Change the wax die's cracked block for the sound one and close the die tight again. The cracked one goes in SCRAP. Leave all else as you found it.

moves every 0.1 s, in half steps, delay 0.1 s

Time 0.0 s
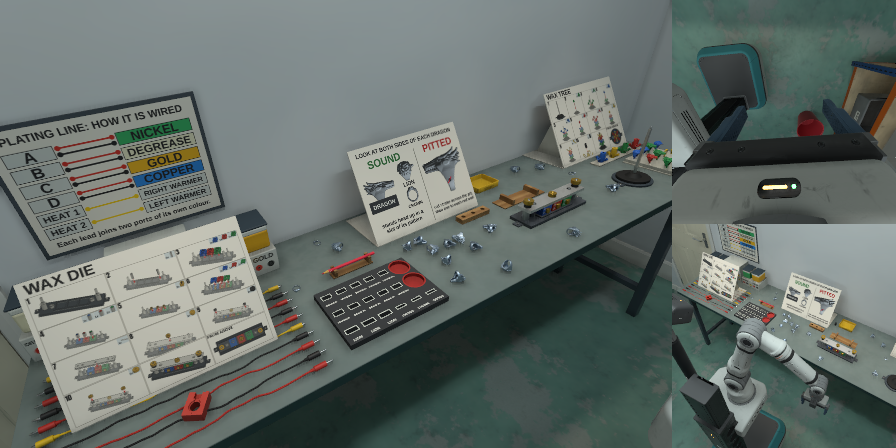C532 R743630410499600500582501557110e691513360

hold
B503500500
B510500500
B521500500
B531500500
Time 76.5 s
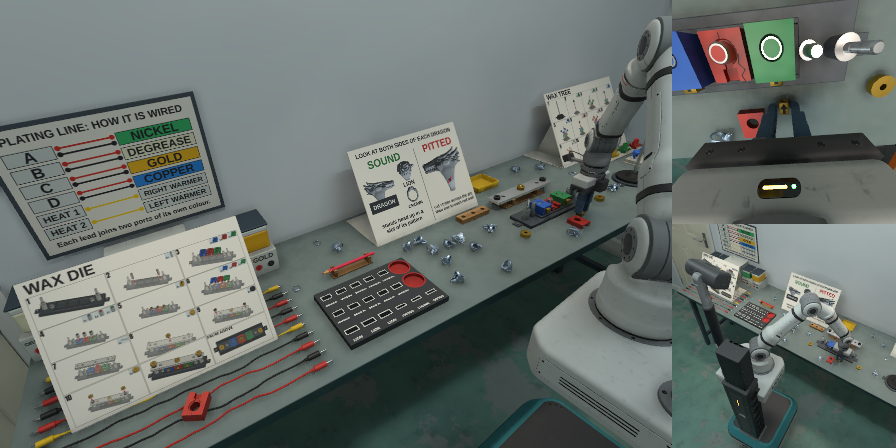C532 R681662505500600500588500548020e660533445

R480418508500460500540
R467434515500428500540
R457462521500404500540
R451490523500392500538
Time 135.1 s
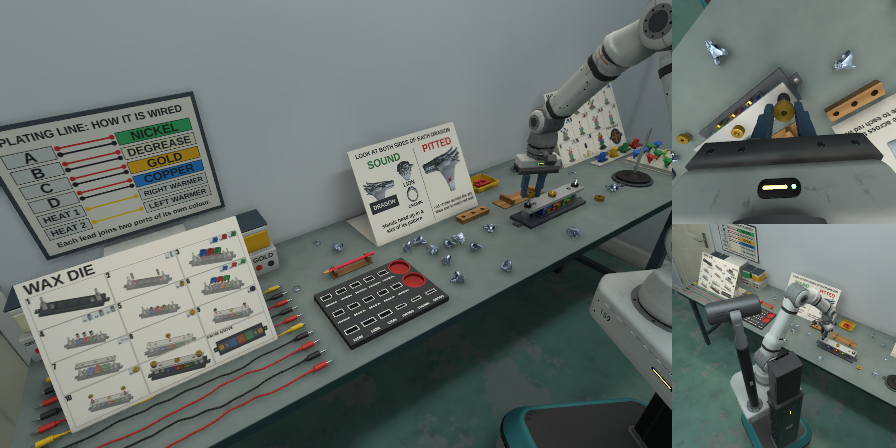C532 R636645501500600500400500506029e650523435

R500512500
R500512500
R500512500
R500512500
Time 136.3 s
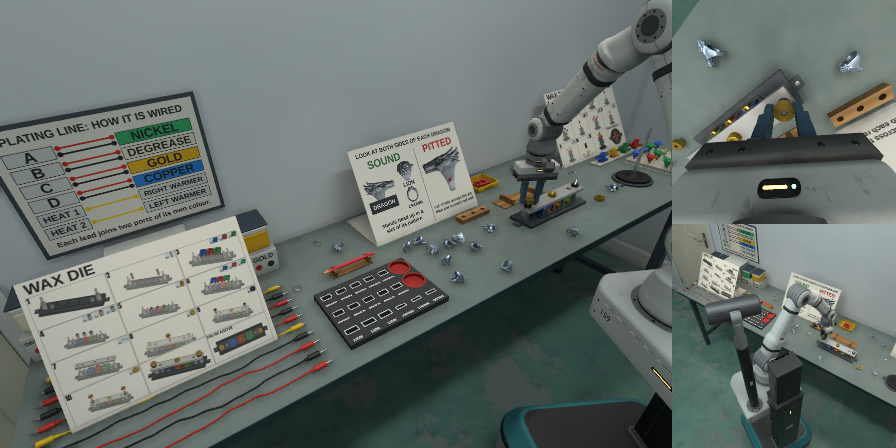C532 R636650501500600500400500506029e649524437

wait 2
R500500500500546500500
R500500500500592500500
R500500500500614500500
R500500500500614500500
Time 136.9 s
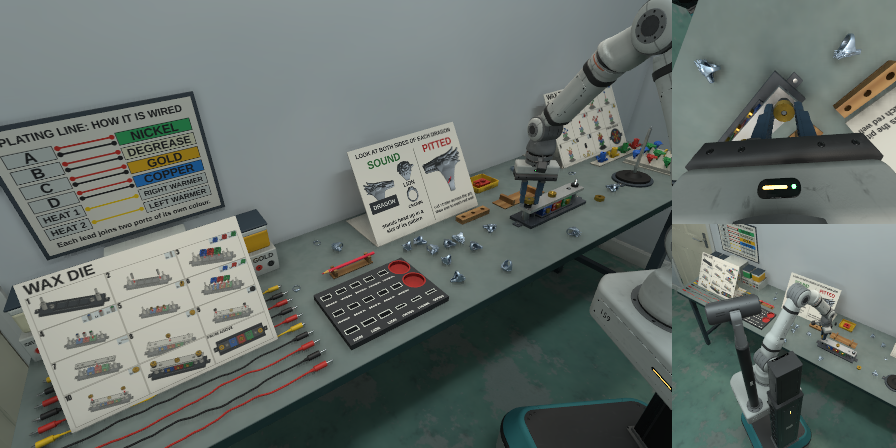C532 R636650501500600500411500545029e649524437

R500500500500616500500
R500500500500616500500
R500500500500616500500
R500500500500616500500
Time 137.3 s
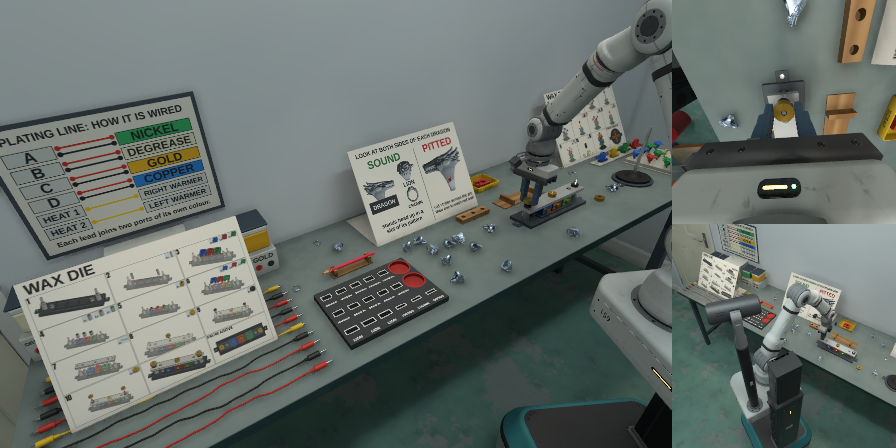C532 R636650501500600500472500596029e649524437

R500500500501616502500
R500500500501616502500
R500500500501616502500
R500500500500616500500
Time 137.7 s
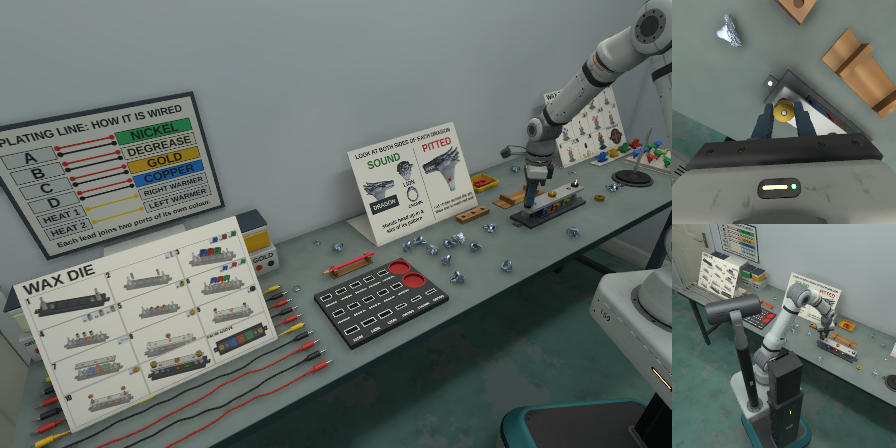C532 R636650501500600500551500586029e649524437

R500500500500616500500
R499500498501616502500
R499500498501616502500
R499500498501616502500
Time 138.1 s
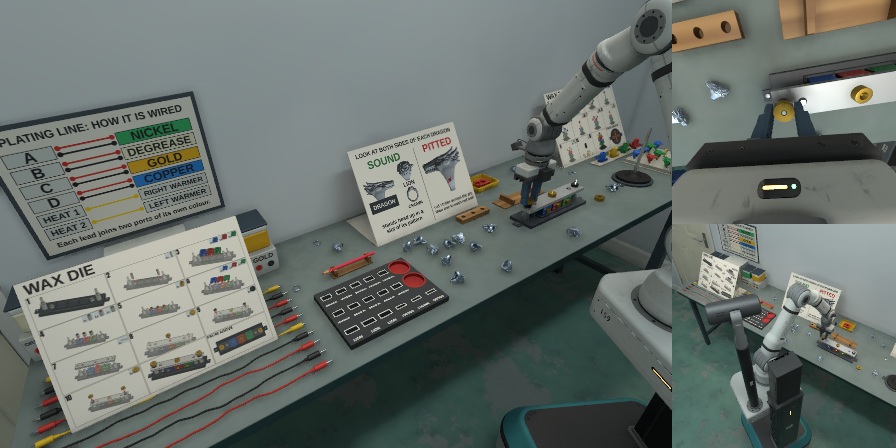C532 R636650501500600500598500521029e649524437

R499500498500616500500
R499500498501616502500
R499500498501616502500
R499500498501616502500
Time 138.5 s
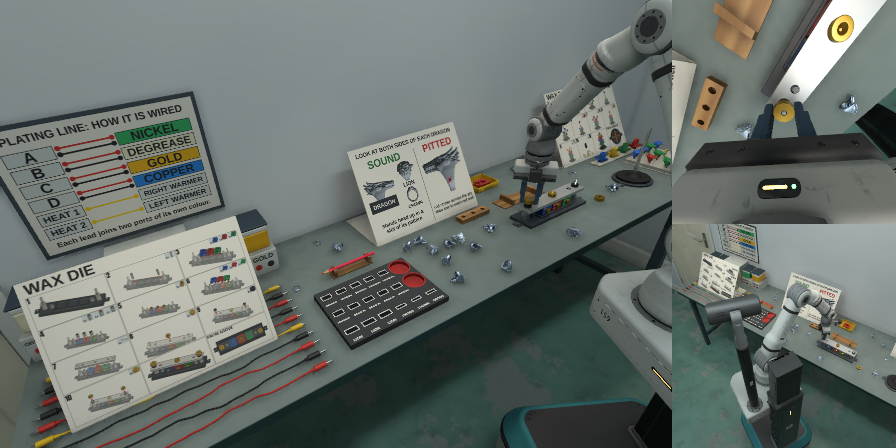C532 R636650501501600500582500443029e649524437

R499500498501616502500
R497500499501616502500
R497500499501616502500
R497500499501616502500
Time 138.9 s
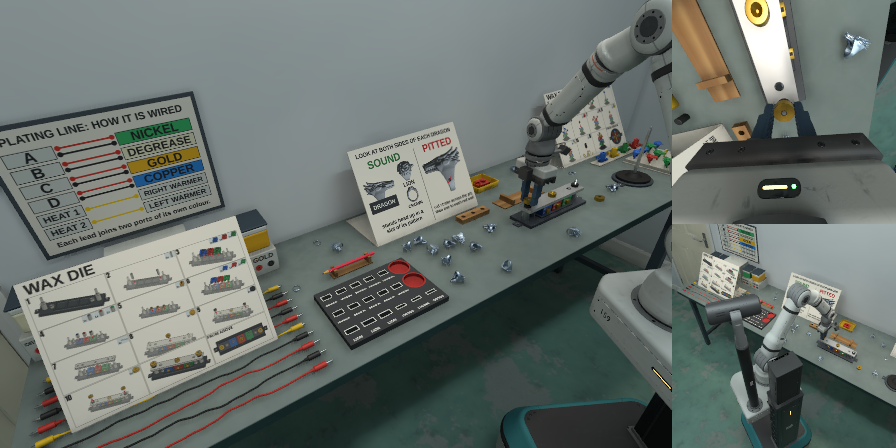C532 R637650501501600500514499401029e649525438

R497500499501616502500
R498500501501616502500
R498500501503616501500
R498500501503608501510
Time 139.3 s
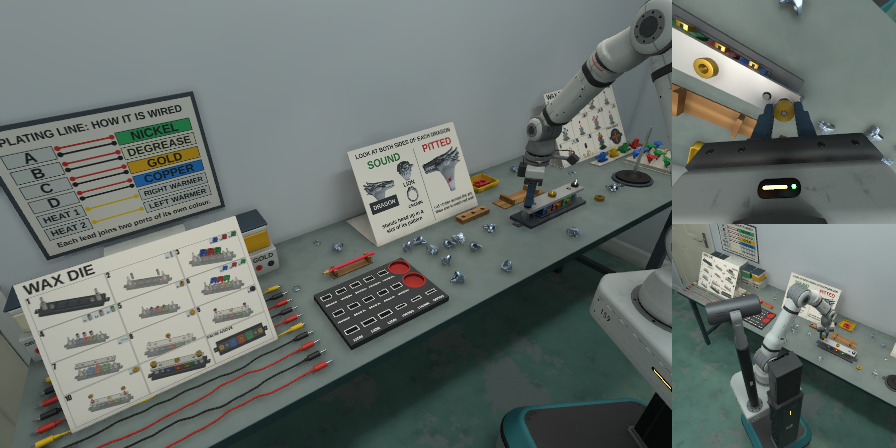C532 R637650501500600499437500423029e649525438

R498500501503570501506
R498500501500530500500
R500500500500506500500
R500500500500492500500
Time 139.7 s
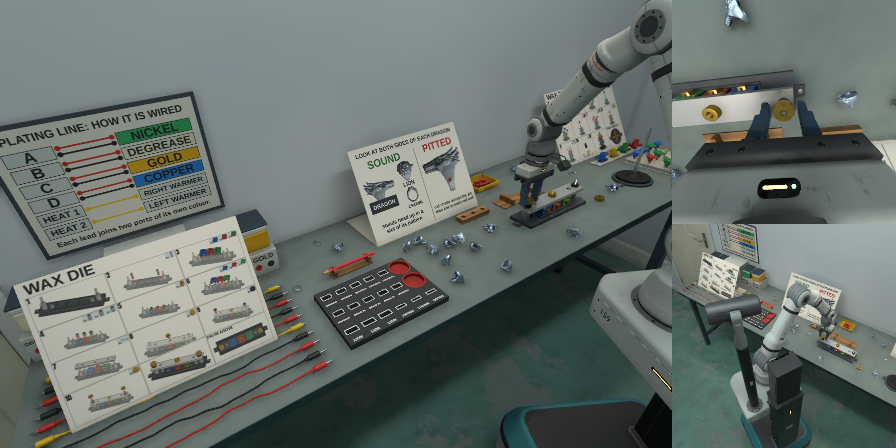C532 R636651501500600499410500456035e649525438

R500500500502452499500
R500500500500408500500
R500500500500384500500
R500500500500380500500
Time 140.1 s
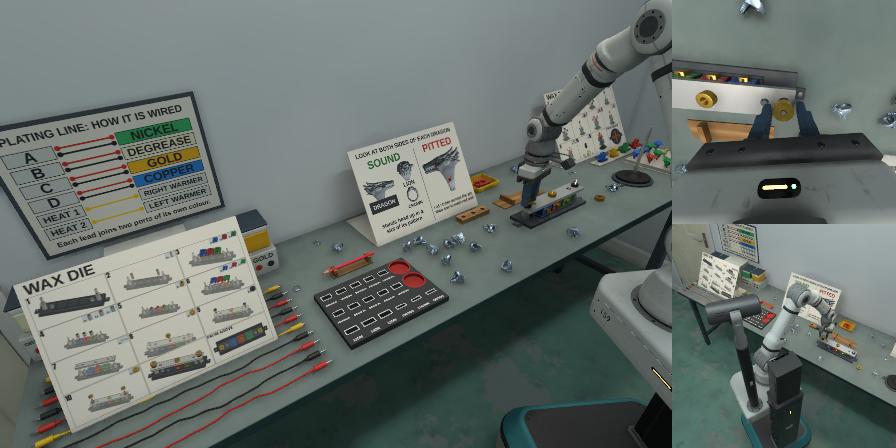C532 R636651501500600500437500422035e649525438

R500500500500378500500
R500500500500378500500
R500500500500380500500
R500498500499380498500
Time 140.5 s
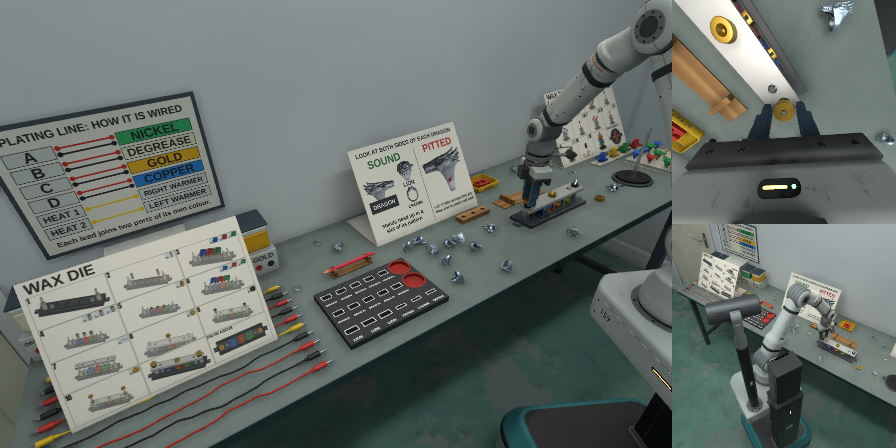C532 R636651501500600500518500402035e649525438

R500498500499380498500
R500500500500378500500
R502500499500380500500
R502500499500380500500
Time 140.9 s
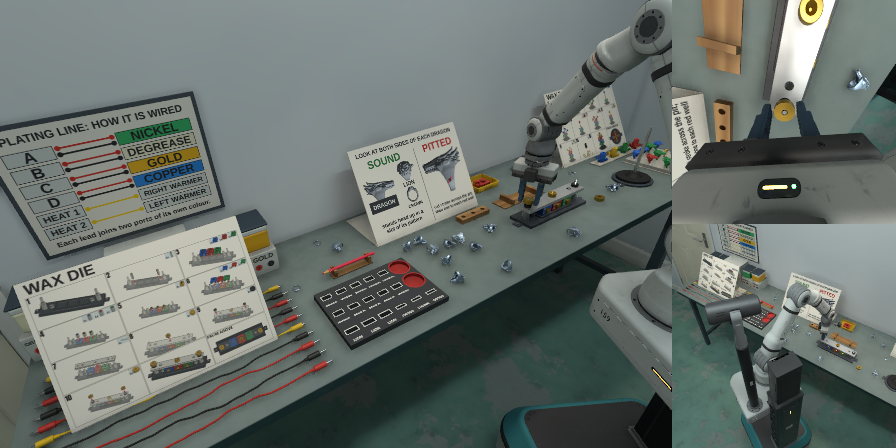C532 R636651501500600500586500449035e649524437

R500500500500380500500
R500500500499378498500
R500500500501378497500
R497500499500380500500
